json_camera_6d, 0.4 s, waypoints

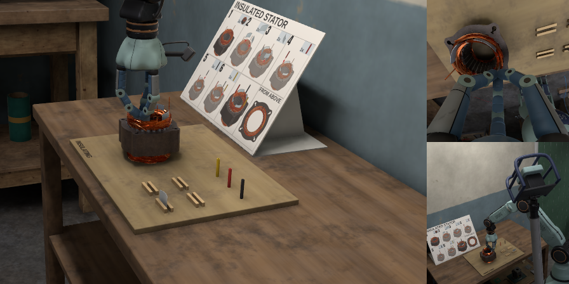R -142 -61 1284, -6 93 37, -33 33 -88, 0, tips 0 -8 147, 7 3 147, -6 3 145. Base. Camera 1349, 5 -93 -37
{"arm": {"position": [-0.142, -0.061, 1.284], "rotation": [0.942, 0.171, -0.289, -0.331, 0.333, -0.883], "gripper": 0.000, "thumb": [0.000, -0.008, 0.147], "index": [0.007, 0.003, 0.147], "middle": [-0.006, 0.003, 0.145]}, "base": [0.000, 0.000, 0.000]}

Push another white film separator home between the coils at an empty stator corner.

{"arm": {"position": [-0.142, -0.057, 1.285], "rotation": [0.942, 0.171, -0.289, -0.331, 0.333, -0.883], "gripper": 0.000, "thumb": [0.001, 0.000, 0.143], "index": [0.002, -0.002, 0.143], "middle": [-0.001, -0.002, 0.142]}, "base": [0.000, 0.000, 0.000]}
